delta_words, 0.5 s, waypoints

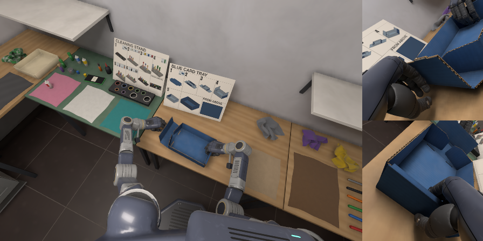R 230 988 341, -5 100 2, -91 -5 42, 4, tips 16 42 122, 21 61 124, 4 60 124, -12 60 121, -27 60 109. L -71 964 491, 45 88 12, -85 47 -23, 6, tips 15 -36 124, 21 -57 125, 4 -57 125, -12 -58 122, -27 -59 109. Base. Camera 1004, 4 86 50, 100 -5 0

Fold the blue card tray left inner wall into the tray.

R right 2 down 9 near 1 tipright 1 close 4t502523488i499486495m500493497r500498499l500500500 L right 19 up 9 near 9 cw 3 open 1t500500500i501498501m500501500r500500500 B500500500
